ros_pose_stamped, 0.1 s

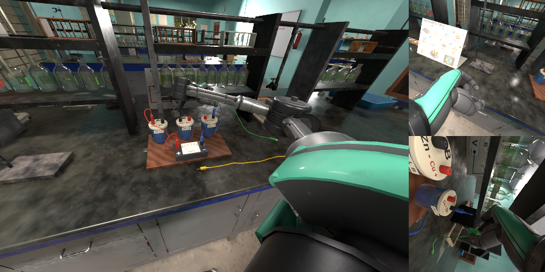R 517 -500 227, -38 -79 -47, 90 -44 0, 2, tips 16 33 124, 16 56 126, 7 44 67, -10 42 59, -22 40 54. L 431 296 223, 18 -69 -70, -97 -25 0, 16, tips 15 -25 124, 15 -69 126, 6 -44 74, -10 -40 66, -22 -39 60. Base. Head -41 33. Camera 101 -59 480, 59 -55 -59, -65 -76 5
right_pose: {position: {x: 0.5173, y: -0.5002, z: 0.2273}, orientation: {x: 0.727, y: 0.456, z: -0.436, w: 0.273}}
right_gripper: {position: 0.0018}
right_thumb: {thumb_x: 0.0159, thumb_y: 0.0334, thumb_z: 0.1239}
right_index: {index_x: 0.0160, index_y: 0.0563, index_z: 0.1255}
right_middle: {middle_x: 0.0067, middle_y: 0.0443, middle_z: 0.0665}
right_ring: {ring_x: -0.0097, ring_y: 0.0417, ring_z: 0.0592}
right_little: {little_x: -0.0216, little_y: 0.0401, little_z: 0.0538}
left_pose: {position: {x: 0.4312, y: 0.2963, z: 0.2227}, orientation: {x: 0.730, y: -0.565, z: 0.304, w: 0.237}}
left_gripper: {position: 0.0158}
left_thumb: {thumb_x: 0.0155, thumb_y: -0.0255, thumb_z: 0.1241}
left_index: {index_x: 0.0153, index_y: -0.0688, index_z: 0.1256}
left_middle: {middle_x: 0.0062, middle_y: -0.0438, middle_z: 0.0738}
left_ring: {ring_x: -0.0098, ring_y: -0.0404, ring_z: 0.0661}
left_little: {little_x: -0.0216, little_y: -0.0392, little_z: 0.0598}
base: {forward: 0.0000, left: 0.0000, turn_left: 0.000}
head: {pan: -0.715, tilt: 0.577}

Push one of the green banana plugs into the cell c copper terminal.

right_pose: {position: {x: 0.5607, y: -0.4992, z: 0.2210}, orientation: {x: 0.726, y: 0.456, z: -0.436, w: 0.275}}
right_gripper: {position: 0.0004}
right_thumb: {thumb_x: 0.0169, thumb_y: 0.0424, thumb_z: 0.1219}
right_index: {index_x: 0.0170, index_y: 0.0473, index_z: 0.1225}
right_middle: {middle_x: 0.0068, middle_y: 0.0443, middle_z: 0.0645}
right_ring: {ring_x: -0.0107, ring_y: 0.0427, ring_z: 0.0572}
right_little: {little_x: -0.0216, little_y: 0.0411, little_z: 0.0528}
left_pose: {position: {x: 0.4322, y: 0.2968, z: 0.2221}, orientation: {x: 0.730, y: -0.565, z: 0.304, w: 0.237}}
left_thumb: {thumb_x: 0.0156, thumb_y: -0.0250, thumb_z: 0.1240}
left_index: {index_x: 0.0159, index_y: -0.0681, index_z: 0.1256}
left_middle: {middle_x: 0.0062, middle_y: -0.0439, middle_z: 0.0740}
left_ring: {ring_x: -0.0098, ring_y: -0.0406, ring_z: 0.0657}
left_little: {little_x: -0.0215, little_y: -0.0389, little_z: 0.0591}
base: {forward: 0.0000, left: -0.0001, turn_left: 0.000}
head: {pan: -0.714, tilt: 0.577}
